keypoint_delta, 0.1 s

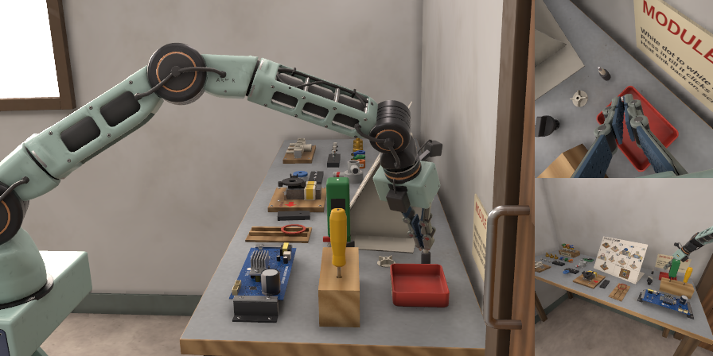R 275 457 1123, 30 87 40, 79 1 -62, 4. Base. Camera 556, -1 28 96, 100 5 0

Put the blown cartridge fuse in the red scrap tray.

R499509500502502495495502501 B500500500
